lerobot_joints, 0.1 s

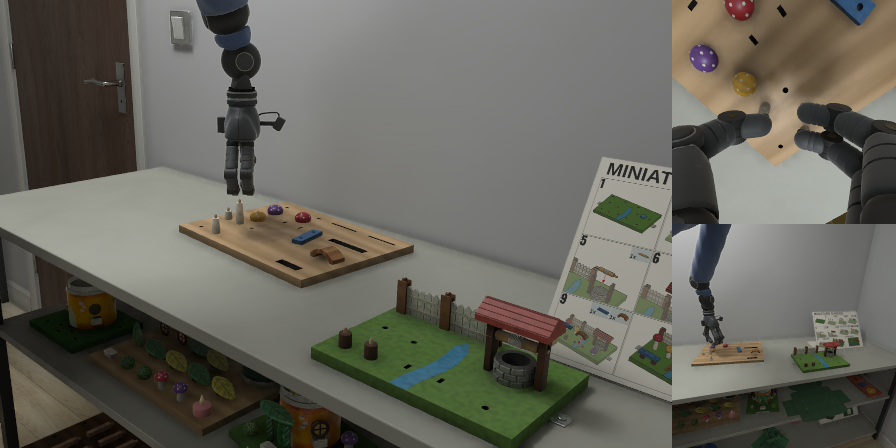R joints -26 134 -4 119 -42 18 -71, 582 -562 94, -1 -1 -100, -89 -45 1, 23, tips 0 -24 159, 15 22 160, -15 22 160. Torso joints 608. Base. Camera -588 -1389 475, 85 44 -30, 47 -88 2
{"j1.pos": -25.7, "j2.pos": 133.8, "j3.pos": -3.9, "j4.pos": 119.4, "j5.pos": -41.6, "j6.pos": 17.6, "j7.pos": -70.5, "grip.pos": 15, "thumb_x.pos": 0.0, "thumb_y.pos": -23.7, "thumb_z.pos": 158.5, "index_x.pos": 15.2, "index_y.pos": 21.8, "index_z.pos": 160.0, "middle_x.pos": -15.2, "middle_y.pos": 21.9, "middle_z.pos": 160.2, "t1.pos": 608.4, "forward.pos": 0.0, "left.pos": 0.0, "turn_left.pos": 0.0}

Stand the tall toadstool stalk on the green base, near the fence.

{"j1.pos": -28.5, "j2.pos": 132.9, "j3.pos": 0.4, "j4.pos": 119.0, "j5.pos": -43.0, "j6.pos": 16.3, "j7.pos": -71.4, "grip.pos": 16, "thumb_x.pos": 0.0, "thumb_y.pos": -24.0, "thumb_z.pos": 158.7, "index_x.pos": 15.2, "index_y.pos": 22.1, "index_z.pos": 160.5, "middle_x.pos": -15.2, "middle_y.pos": 22.2, "middle_z.pos": 160.4, "t1.pos": 608.9, "forward.pos": 0.0, "left.pos": 0.0, "turn_left.pos": 0.0}
